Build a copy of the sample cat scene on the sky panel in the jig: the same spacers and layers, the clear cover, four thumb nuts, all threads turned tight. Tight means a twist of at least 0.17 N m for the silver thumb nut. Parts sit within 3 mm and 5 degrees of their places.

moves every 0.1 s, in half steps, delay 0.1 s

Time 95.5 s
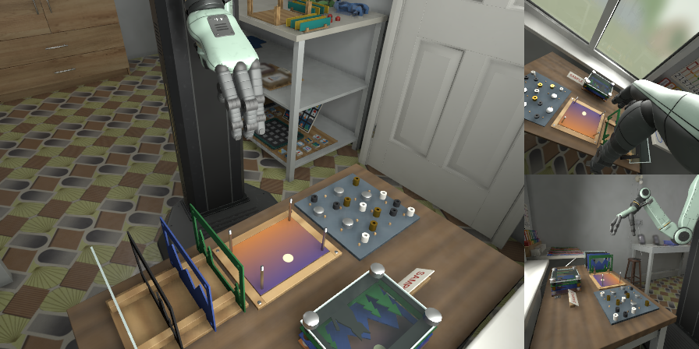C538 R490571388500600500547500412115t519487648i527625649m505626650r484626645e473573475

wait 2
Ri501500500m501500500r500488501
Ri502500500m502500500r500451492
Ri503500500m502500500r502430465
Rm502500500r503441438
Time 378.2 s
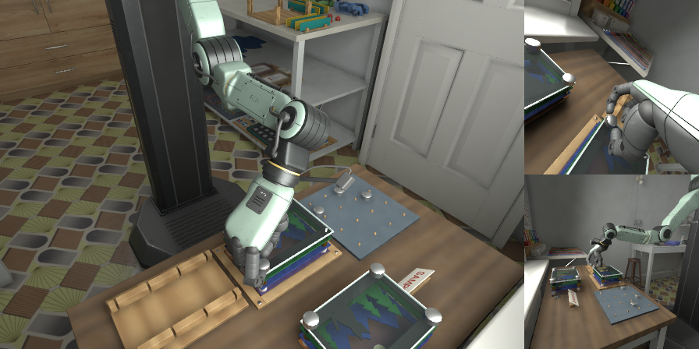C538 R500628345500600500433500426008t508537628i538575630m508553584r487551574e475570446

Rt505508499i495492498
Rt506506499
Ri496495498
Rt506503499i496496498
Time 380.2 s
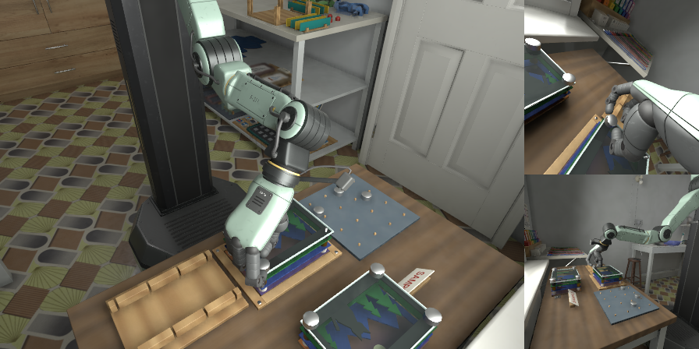C538 R500628345500600500433500426006t508538628i538573630m508553584r487551574e475570446

Rt505508499i495493498
Rt505504499
Rt505503499i496496498
Rt506502499i495496498
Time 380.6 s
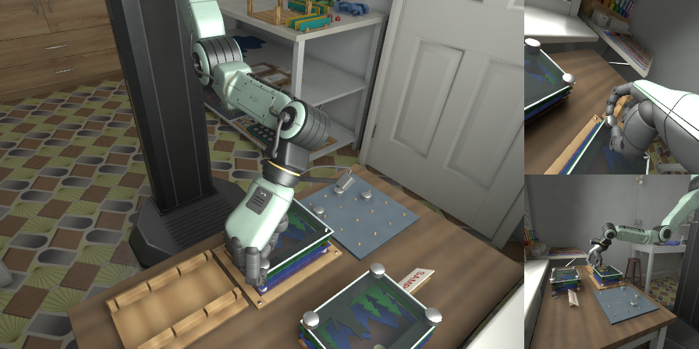C538 R500628345500600500432500426001t510542628i536571631m508553584r487551574e475570446

Rt507502498i494496497
Rt508502498i494496497
Rt508503498i494496497
Rt508504498i495495497
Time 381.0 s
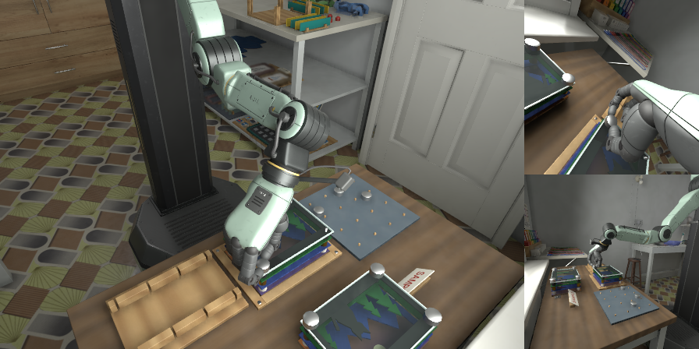C538 R500628345500600500432500426006t516538629i530574631m508553584r487551574e475570446

Rt508504498i496495497
hold
Rt503499500i499501500
Rt501497500i499504500
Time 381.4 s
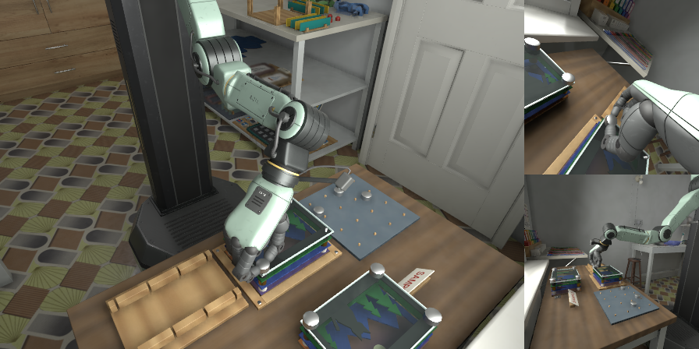C538 R500628346500600500432500426008t522537629i524575631m508553584r487551574e475570446

Ri501504500
Rt496499499i505502499
Rt490501500i510498500
Rt486503500i512495500
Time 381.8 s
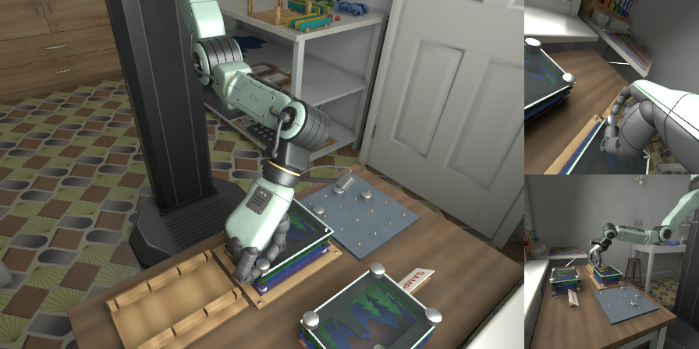C538 R500628345500600500433500426013t520534628i528579630m508553584r487551574e475570446

Rt489504500i509494500
Rt495505499i503494499
Rt502507499i498493498
Rt505508499i496493498
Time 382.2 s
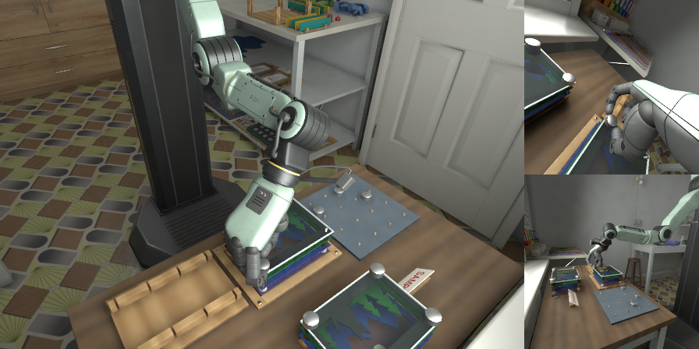C538 R500628345500600500433500426004t508539628i538572630m508553584r487551574e475570446

Rt506505499i496494498
Ri496495498
Rt505502499i495496498
Rt506502499i494496498
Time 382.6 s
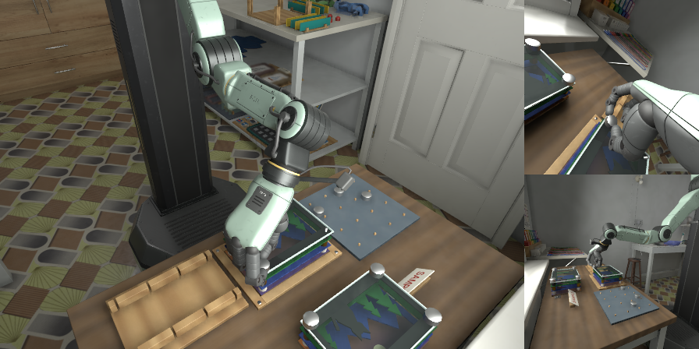C538 R500628345500600500433500426002t511541628i536571631m508553584r487551574e475570446

Rt508502498i494496497
Rt508503498i494496497
Rt508504498i494496497
Rt508504498i495495497
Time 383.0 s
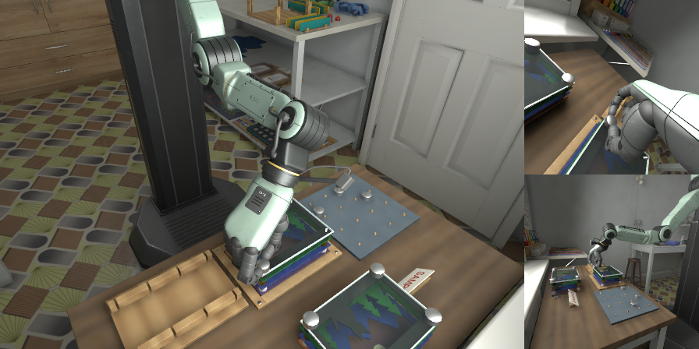C538 R500628345500600500432500426007t517538629i529574631m508553584r487551574e475570446

Ri497495498
Rt503499500i498500500
Rt502498500i499503500
Rt501497499i500504499
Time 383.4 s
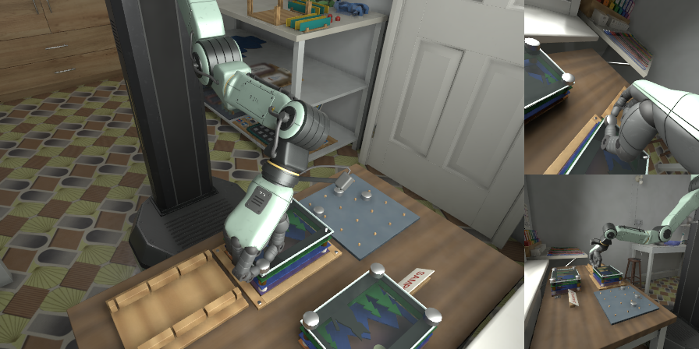C538 R500628345500600500433500426009t522536629i524576631m508553584r487551574e475570446

Rt498498499i503503499
Rt492500500i508500500
Rt487502500i512496500
Rt487504500i511494500
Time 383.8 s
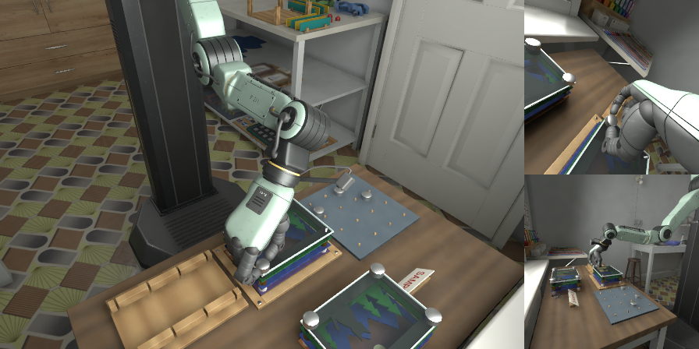C538 R500628345500600500433500426013t517534628i530579630m508553584r487551574e475570446

Rt493505500i506494500
Rt500506500i500494499
Rt504507499i496493498
Rt505507499i495493498
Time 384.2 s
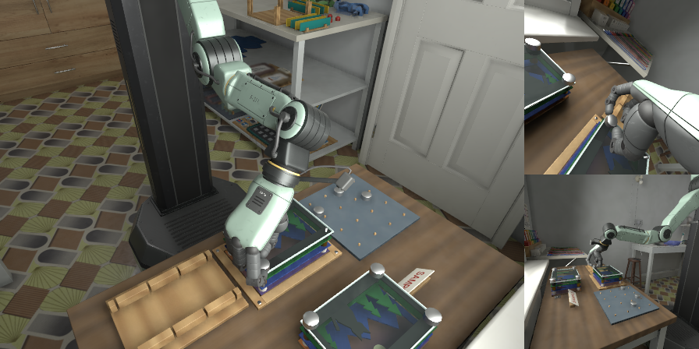C538 R500628345500600500433500426003t509540628i538572630m508553584r487551574e475570446

Rt505504499i496495498
Rt505503499i496496498
Rt506502499i495496498
Rt507502498i494496497
